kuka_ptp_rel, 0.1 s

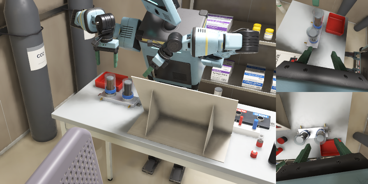R joints -29 138 86 101 115 -101 -127, 475 -203 1081, 0 0 -100, 13 -99 0, 78. L joints 153 33 -103 115 -54 50 -15, 415 -8 1053, 0 -58 -82, -100 -1 1, 64. Torso joints 355. Base. Camera 1594 436 1693, -79 -33 -52, -40 92 2

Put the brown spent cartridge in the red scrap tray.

R: GRIP(80.2)
